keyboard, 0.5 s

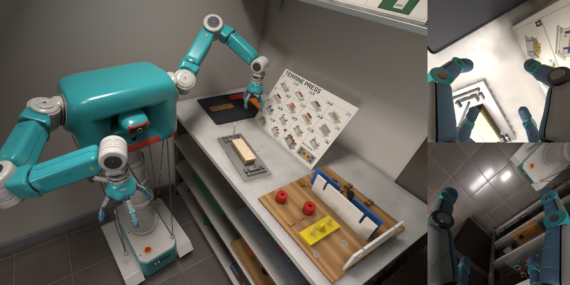R -224 649 486, 0 100 0, 81 0 59, 126, tips 0 -73 123, 72 0 123, 0 72 123, -72 0 123. L 249 669 1189, 0 100 1, 73 -1 69, 88, tips 0 51 123, 51 0 123, 0 -51 123, -51 0 123. Base. Camera 831, 4 62 78, 100 -6 0

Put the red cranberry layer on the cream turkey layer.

L> a11 f88 w50 e19
